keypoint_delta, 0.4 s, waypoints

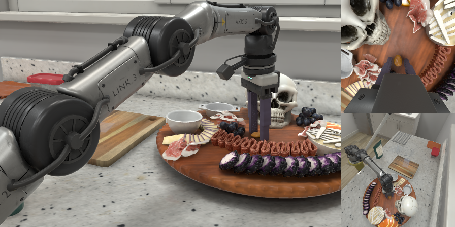R 197 277 698, 10 99 5, 31 2 -95, 34. Camera 1243, 0 32 95, 100 0 0

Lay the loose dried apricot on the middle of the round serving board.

R496474497502499502502500502
